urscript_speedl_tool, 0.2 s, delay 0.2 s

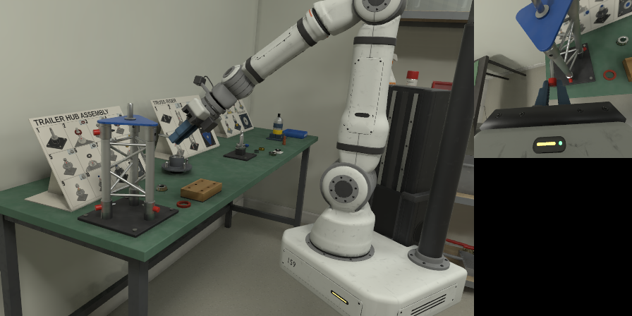R -147 227 1017, -70 72 4, 39 34 86, 14. Base. Camera 490, 2 26 97, 100 -7 0

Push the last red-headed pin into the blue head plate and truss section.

speedl(in_tool([0.024, -0.001, 0.025, 0.00, 0.00, 0.00]), a=5)
rq_move(254)
set_base([0.000, 0.000, 0.00])
